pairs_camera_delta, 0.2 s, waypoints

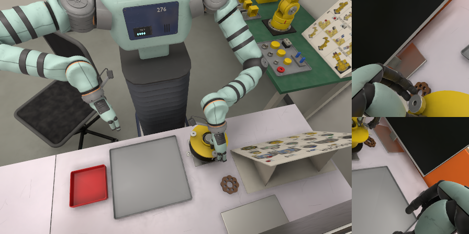R -212 24 664, -1 51 86, 55 72 -42, 20, tips 13 17 104, 13 62 106, 6 37 62. L 149 136 726, 0 50 86, -37 -80 47, 34, tips 12 -16 105, 18 -63 106, 3 -63 106. Base. Camera 832, 1 -50 -86

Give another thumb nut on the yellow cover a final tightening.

R: position x=+0 y=+0 z=+0 grip=+1 thumb thumb_x=+0 thumb_y=+0 thumb_z=+0 index index_x=+0 index_y=+0 index_z=+0 middle middle_x=+0 middle_y=+0 middle_z=+0 | L: position x=+0 y=+0 z=-1 rotation rx=+0.1 ry=-0.2 rz=-0.1 grip=+1 thumb thumb_x=+0 thumb_y=+0 thumb_z=+0 index index_x=+0 index_y=+0 index_z=+0 middle middle_x=+0 middle_y=+0 middle_z=+0 | base forward=+0 left=+0 turn_left=+0.0
